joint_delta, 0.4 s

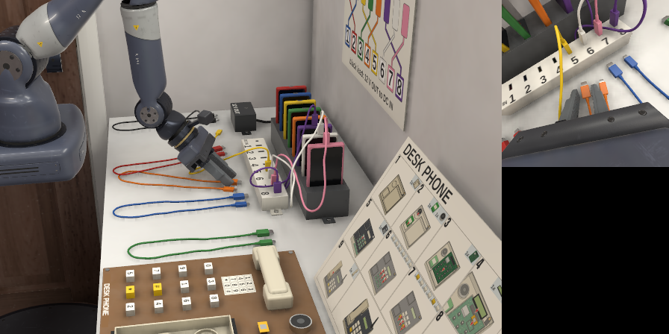R joints 11 57 119 6 -42 0, 488 -102 816, 68 -21 -70, -30 -95 -1, 25. Torso joints 532. Base. Camera 312 -1496 1535, 14 88 -44, 99 -17 -1

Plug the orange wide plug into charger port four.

R499502500501499500475 B500500500
